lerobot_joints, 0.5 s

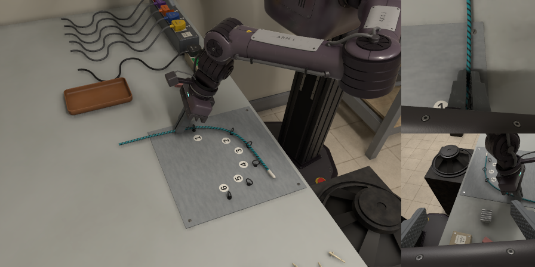R joints 99 72 -78 120 -57 49 -113, 392 -109 1064, -13 80 -58, 99 13 -3, 110. L joints 91 36 -100 105 -64 -21 -44, 534 78 820, 40 -14 -91, -33 -94 0, 5. Torso joints 629. Camera 853 658 1493, -38 -57 -73, -85 53 2
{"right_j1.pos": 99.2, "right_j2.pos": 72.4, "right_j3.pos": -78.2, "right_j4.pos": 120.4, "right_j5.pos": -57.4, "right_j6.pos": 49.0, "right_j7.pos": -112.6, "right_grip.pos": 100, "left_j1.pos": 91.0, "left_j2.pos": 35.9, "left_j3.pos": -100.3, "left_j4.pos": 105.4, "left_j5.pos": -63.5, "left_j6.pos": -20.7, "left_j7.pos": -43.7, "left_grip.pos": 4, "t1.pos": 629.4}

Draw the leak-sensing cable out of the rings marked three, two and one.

{"right_j1.pos": 99.2, "right_j2.pos": 72.4, "right_j3.pos": -78.2, "right_j4.pos": 120.4, "right_j5.pos": -57.4, "right_j6.pos": 49.0, "right_j7.pos": -112.6, "right_grip.pos": 100, "left_j1.pos": 90.5, "left_j2.pos": 29.1, "left_j3.pos": -99.1, "left_j4.pos": 94.4, "left_j5.pos": -64.9, "left_j6.pos": -20.9, "left_j7.pos": -39.1, "left_grip.pos": 0, "t1.pos": 629.5}
